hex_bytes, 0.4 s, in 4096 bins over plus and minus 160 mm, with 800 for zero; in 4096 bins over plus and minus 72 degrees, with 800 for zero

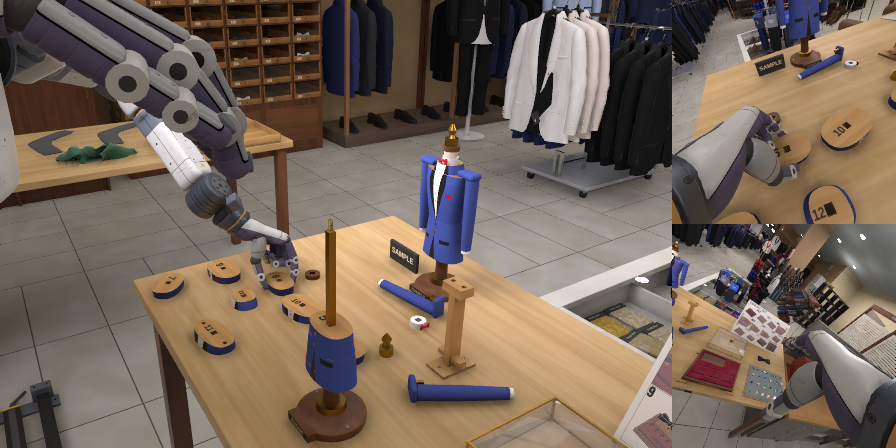R -105 92 237, 31 94 12, 88 -34 33, 96, tips 15 -12 123, 21 106 124, 4 106 125, -13 107 122, -28 104 102. L -116 592 1061, 20 90 -38, -88 0 -47, 28, tips 15 -16 124, 15 -75 125, 6 -44 69, -10 -40 61, -21 -40 55. Camera 1458, 0 40 92, 100 0 0

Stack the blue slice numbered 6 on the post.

8008008008008008000008008008008008008008008008008008008008008008008A3814736800800800DCA8008008008008008008007FF7C98018007E27F47F57DF
